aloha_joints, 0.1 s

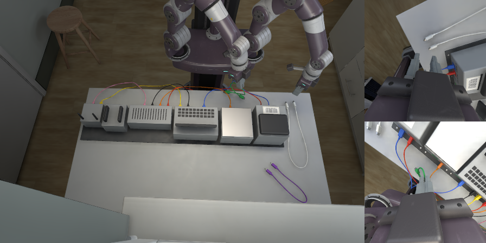R joints -52 4 12 112 1 38 4, 292 112 173, 15 20 -97, 74 -67 -3, 3. L joints 45 0 21 117 1 41 14, 273 395 116, 1 -1 -100, 86 -51 1, 30. Torso joints 624. Base. Camera 914 -105 1139, -41 -4 -91, -5 100 -2
[0.778, 0.007, 0.365, 2.050, 0.017, 0.720, 0.249, 0.32, -0.908, 0.065, 0.215, 1.952, 0.016, 0.656, 0.064, 0.03, 0.624, 0.000, 0.000, 0.000]

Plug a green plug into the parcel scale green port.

[0.778, 0.007, 0.364, 2.050, 0.017, 0.721, 0.249, 0.32, -0.881, 0.063, 0.229, 1.972, 0.012, 0.655, -0.123, 0.00, 0.623, 0.000, 0.000, 0.000]
